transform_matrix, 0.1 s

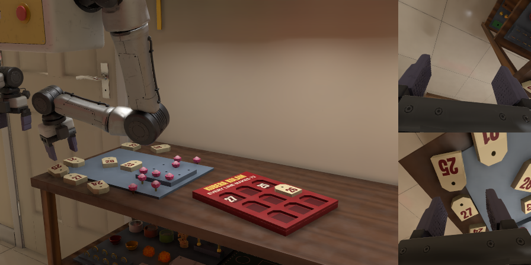R 126 97 84, 20 0 -98, 94 -28 19, 60. L 180 400 118, 0 0 -100, 22 -98 0, 94. Camera -797 -981 499, 82 51 -26, 53 -85 -1
right matrix: 0.273 0.940 0.203 0.126 0.960 -0.279 0.001 0.097 0.058 0.195 -0.979 0.084; gripper: 0.060
left matrix: 0.977 0.215 0.003 0.180 0.215 -0.977 -0.001 0.400 0.003 0.001 -1.000 0.118; gripper: 0.094

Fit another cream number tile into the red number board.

right matrix: 0.273 0.938 0.212 0.118 0.960 -0.279 -0.002 0.122 0.057 0.204 -0.977 0.073
left matrix: 0.976 0.216 0.003 0.180 0.216 -0.976 -0.002 0.400 0.003 0.003 -1.000 0.118
